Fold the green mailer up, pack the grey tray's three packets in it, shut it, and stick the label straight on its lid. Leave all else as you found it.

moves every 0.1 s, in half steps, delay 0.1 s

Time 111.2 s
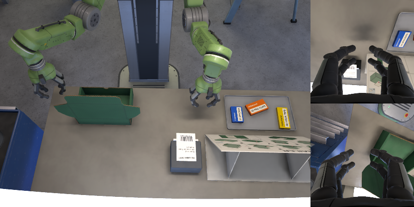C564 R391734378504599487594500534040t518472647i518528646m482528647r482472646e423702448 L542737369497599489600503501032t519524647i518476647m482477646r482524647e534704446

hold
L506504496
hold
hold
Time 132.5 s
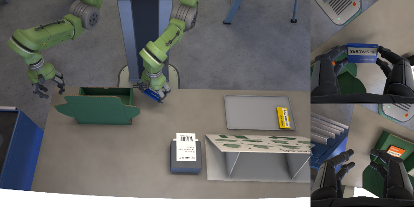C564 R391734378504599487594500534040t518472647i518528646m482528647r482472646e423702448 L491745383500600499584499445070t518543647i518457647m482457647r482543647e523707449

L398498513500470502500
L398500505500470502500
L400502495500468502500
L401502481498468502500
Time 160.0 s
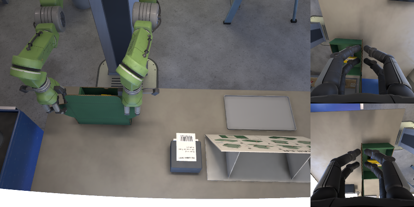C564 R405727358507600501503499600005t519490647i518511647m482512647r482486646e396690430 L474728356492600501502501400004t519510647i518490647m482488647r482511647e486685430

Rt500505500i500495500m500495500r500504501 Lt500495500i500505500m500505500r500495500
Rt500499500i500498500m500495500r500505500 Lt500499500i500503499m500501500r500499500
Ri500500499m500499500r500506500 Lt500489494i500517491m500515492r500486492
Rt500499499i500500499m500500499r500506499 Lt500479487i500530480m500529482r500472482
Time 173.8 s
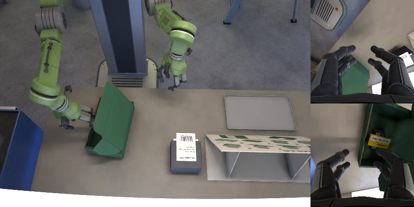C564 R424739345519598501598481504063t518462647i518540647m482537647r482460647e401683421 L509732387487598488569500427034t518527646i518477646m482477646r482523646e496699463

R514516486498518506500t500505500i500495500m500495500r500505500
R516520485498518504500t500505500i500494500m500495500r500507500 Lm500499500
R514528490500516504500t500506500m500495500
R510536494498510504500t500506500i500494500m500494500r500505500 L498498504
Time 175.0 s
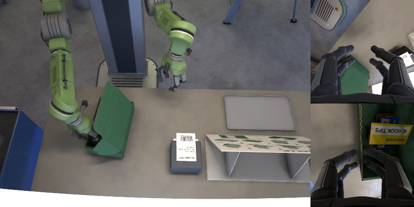C564 R428759340513599498598486485019t518482645i518517645m482517644r482482644e405686417 L509732387487598488569500427040t518528647i518472647m482472646r482528647e496699463

Rt500503501i500498501m500498501r500502501
Ri500498501m500498501r500502501
Rt500504500i500496500m500496500r500503500
Rt500505500i500496500m500496500r500504500
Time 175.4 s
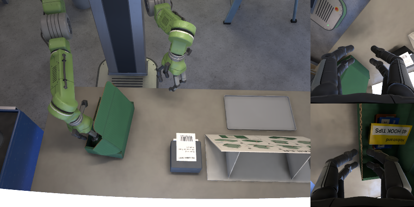C564 R428759340513599498598486485019t518482647i518517646m482518646r482481646e405686417 L509732387487598488569500427040t518528647i518472647m482472646r482528647e496699463

Rt500505500i500496500m500496500r500504500
Rt500505500i500496500m500496500r500504500
Rt500505500i500496500m500496500r500504500
Rt500505500i500496500m500496500r500504500
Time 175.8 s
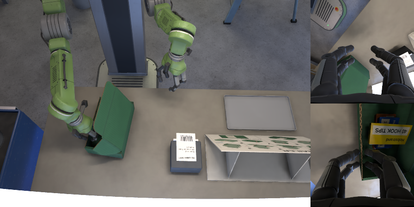C564 R428759340513599498598486485009t518488646i518512646m482513646r482486646e405686417 L509732387487598488569500427040t518528647i518472647m482472646r482528647e496699463

Rt500499500i500496500m500496500r500504500
Rt500498500i500496500m500496500r500504500
Ri500495500m500495500r500504500
Ri500500501m500495500r500504500
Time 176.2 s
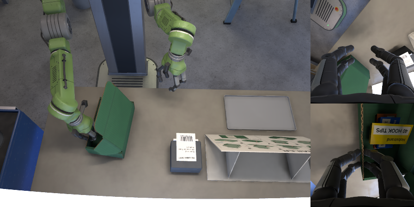C564 R428759340513599498598486485004t518489647i518508647m482509646r482490646e405686417 L509732387487598488569500427040t518528647i518472647m482472646r482528647e496699463

Rt500506498i500493497m500493497r500507497
Rt500516493i500479488m500479488r500521489
Rt500524486i500466477m500468477r500533478
Rt500524485i500464474m500465474r500536475
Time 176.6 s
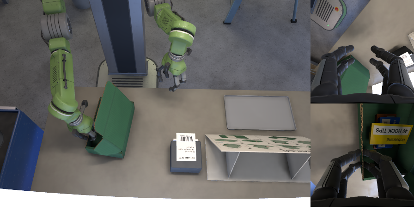C564 R428759341513599498598487485000t518492646i518506646m482506646r482492646e405686417 L509732387487598488569500427040t518528647i518472647m482472646r482528647e496699463

hold
Ri500465475m500466475
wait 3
R495498516500510500500
R489498530500522500500
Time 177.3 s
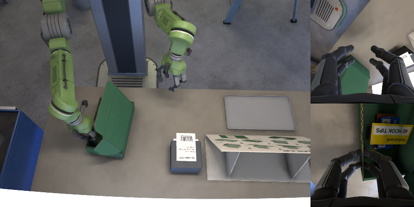C564 R428759341513599498598487484000t518493645i518505646m482505646r482493645e405686417 L509732387487598488569500427040t518528647i518472647m482472646r482528647e496699463

R485498539500528498500
R485496539500528498500
R487498538500528500500
R489500534500528500500
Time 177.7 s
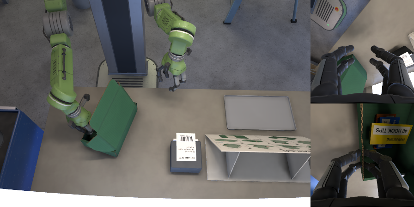C564 R425759348513599495593486465000t518493645i518505646m482505646r482493645e403692426 L509732387487598488569500427040t518528647i518472647m482472646r482528647e496699463

R491500534500526500500
R493498536500526500500
R493498536500528500500
R493500536500528500500
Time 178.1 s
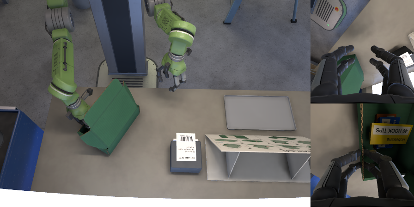C564 R423759356511599492584486447000t518493645i518505646m482505646r482493645e401697435 L509732387487598488569500427040t518528647i518472647m482472646r482528647e496699463

R495500536500528500500
R497498536500526500500
R497498536500526498500
R497500536500528498500
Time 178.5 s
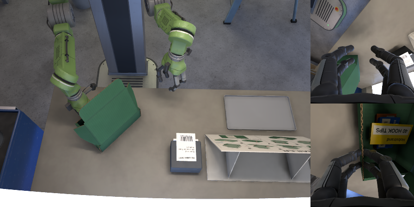C564 R423759363510599490571486431000t518493645i518505646m482505646r482493645e400699444 L509732387487598488569500427040t518528647i518472647m482472646r482528647e496699463

R499500536500528500500
R501498536500526500500
R501498536500526500500
R501498534500528500500
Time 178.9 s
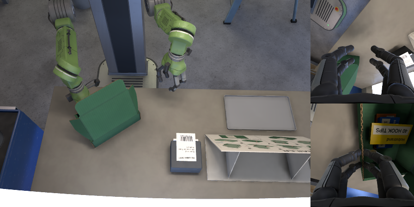C564 R423759371508599488555486418000t518493645i518505646m482505646r482493645e399701452 L509732387487598488569500427040t518528647i518472647m482472646r482528647e496699463

R503498532500528500500
R505500534502528500500
R507498534500526500500
R507498532500526500500
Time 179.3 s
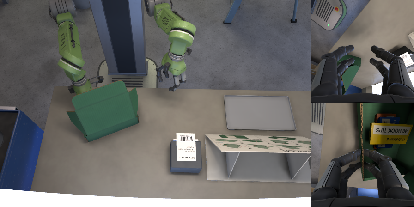C564 R424759378505599487536486408000t518493645i518505646m482505646r482493645e399702459 L509732387487598488569500427040t518528647i518472647m482472646r482528647e496699463

R507500532500528500500
R507500532500528500500
R507498530500526500500
R509498528500526500500
